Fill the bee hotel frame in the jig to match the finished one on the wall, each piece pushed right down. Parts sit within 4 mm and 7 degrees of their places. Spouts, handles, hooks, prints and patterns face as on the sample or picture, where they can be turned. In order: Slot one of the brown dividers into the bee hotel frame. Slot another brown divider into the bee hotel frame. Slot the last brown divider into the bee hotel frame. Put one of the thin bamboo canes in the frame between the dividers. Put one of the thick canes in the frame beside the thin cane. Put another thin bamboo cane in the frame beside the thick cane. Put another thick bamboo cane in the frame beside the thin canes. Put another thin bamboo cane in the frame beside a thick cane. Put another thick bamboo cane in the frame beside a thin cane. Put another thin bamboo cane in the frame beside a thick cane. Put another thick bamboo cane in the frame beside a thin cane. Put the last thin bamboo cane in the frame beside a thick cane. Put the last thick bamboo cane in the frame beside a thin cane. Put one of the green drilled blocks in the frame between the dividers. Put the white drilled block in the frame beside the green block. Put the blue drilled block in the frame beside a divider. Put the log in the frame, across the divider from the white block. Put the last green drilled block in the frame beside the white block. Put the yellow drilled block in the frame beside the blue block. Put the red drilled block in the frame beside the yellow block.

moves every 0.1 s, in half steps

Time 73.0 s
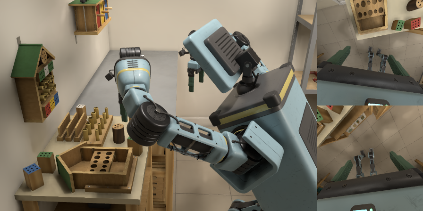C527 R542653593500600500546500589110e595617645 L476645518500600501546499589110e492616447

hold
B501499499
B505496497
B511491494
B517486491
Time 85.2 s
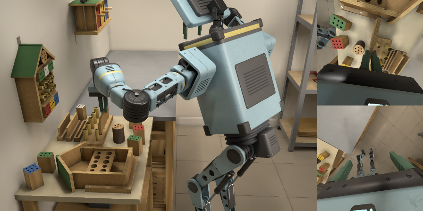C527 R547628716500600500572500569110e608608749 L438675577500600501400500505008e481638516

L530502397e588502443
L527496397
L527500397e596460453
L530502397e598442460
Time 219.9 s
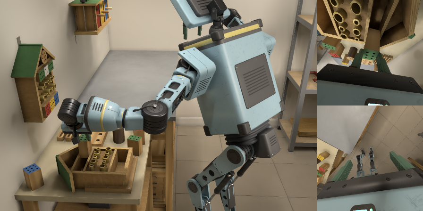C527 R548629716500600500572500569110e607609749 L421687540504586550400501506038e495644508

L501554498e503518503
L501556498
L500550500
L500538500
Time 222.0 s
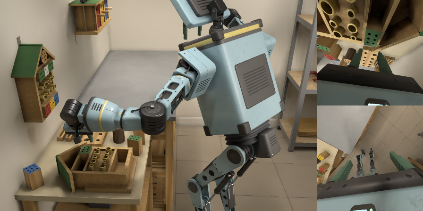C527 R548629716500600500572500569110e607609749 L420692550504588546400501508044e493645509

L492496598486504501500
L492500601485506503500
L492502601485506503500e446480533
L494502600485506503500e445480537
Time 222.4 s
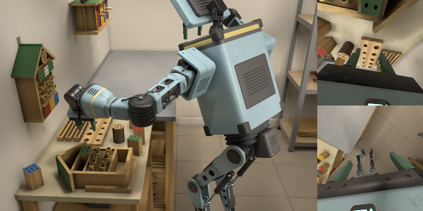C527 R548628716500600500572500569110e607609749 L418691571505593535401501511055e483640514

L492500601486504504500e437472546
L494502603487504502500e436468553
L494500603487506502500e434468562
L492500601486506504500
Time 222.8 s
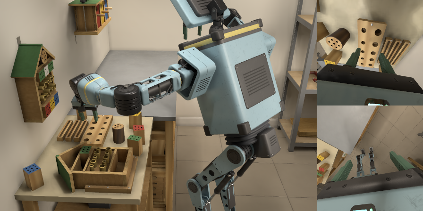C527 R548628716500600500572500569110e607609749 L417691593505597525401501515055e469633526

L492502601485504503500
L491500600485504503500
L488500600486506504500
L481500599488506505500e450468605
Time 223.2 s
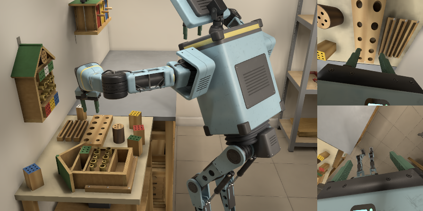C527 R548628716500600500572500569110e607609749 L414692615503599513402501519055e455626545

L471500596489504504500
L460498592489504504500
L448502585490504502500
L438502579490504502500
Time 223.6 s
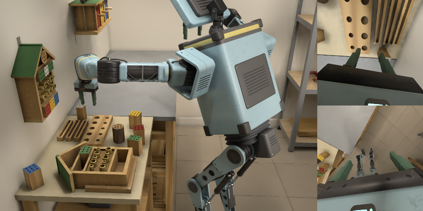C527 R548628716500600500572500569110e607609749 L406692635502600505402501522055e447622570

L434508568493502502500
L436514556495502503500
L454520535
L476524519
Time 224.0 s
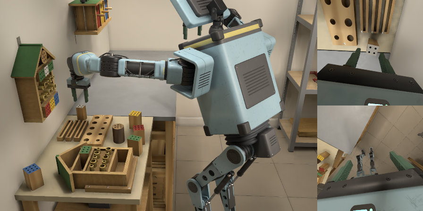C527 R547629716500600500572500569110e607609749 L393694647501600500403501523055e447626594

L490518502
L496508499
L498502499
L500502500
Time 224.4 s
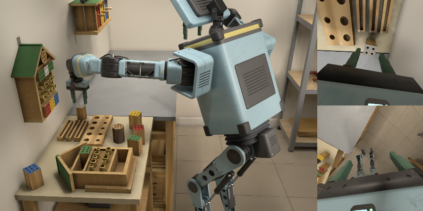C527 R548628716500600500572500569110e607609749 L392697648500600500403500523055e447628596

hold
hold
L501508498
L501516498
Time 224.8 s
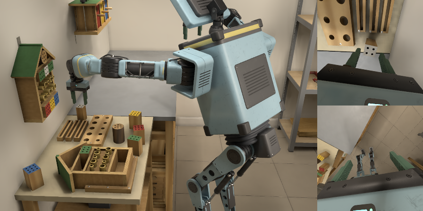C527 R548629716500600500572500569110e607609749 L392698648500600500403500523055e447628596

L500526500
L500530500
L500526500
L500518500
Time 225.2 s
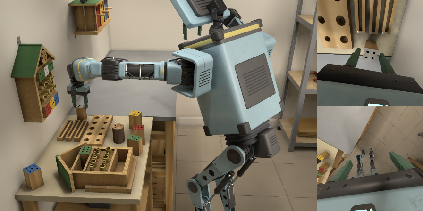C527 R548629716500600500572500569110e607609749 L392704648500600500403500523055e447631596

L500508500
hold
hold
L500500500497500500460
L500500500498500499460
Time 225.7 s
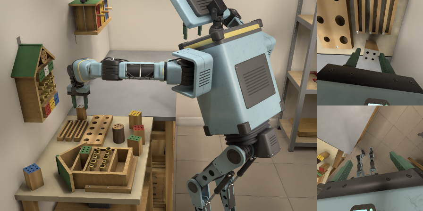C527 R548629716500600500572500569110e607609749 L392704648500600500403500523055e447632597

L500500500500500500460
L500500500500500500462
L500498500
L502486501
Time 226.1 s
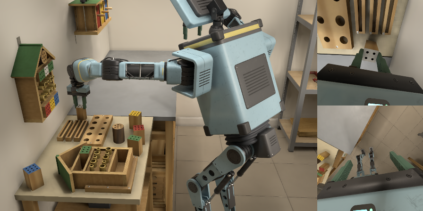C527 R548629716500600500572500569110e607609749 L392704648500600500403500523037e447632597

L500470500
L499442502
L500418500e501452490
L508402494
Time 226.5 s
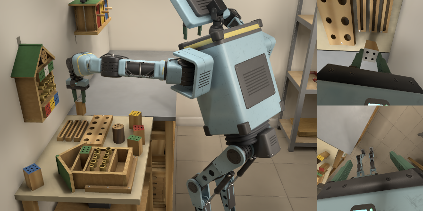C527 R547629716500600500572500569110e607609749 L392695648500600500403500523037e447626596

L520404483
L538418464500498500500
L555440447
L567466431500498500500
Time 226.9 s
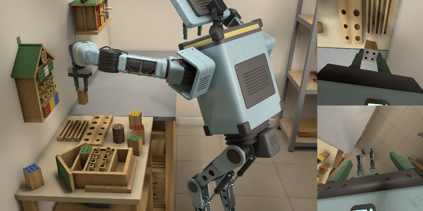C527 R548629716500600500572500569110e607609749 L400675641499600500403500522037e447616580

L568486424
L556498413501496498500
L541500403500494497500
L529500396500494497500
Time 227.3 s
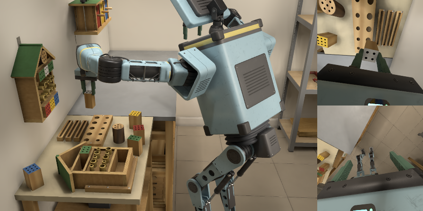C527 R548629716500600500572500569110e607609749 L412674622500600500402500520037e451618556

L519500395
L510500393500496500500
L507500393500494500500
L506500392498494499500
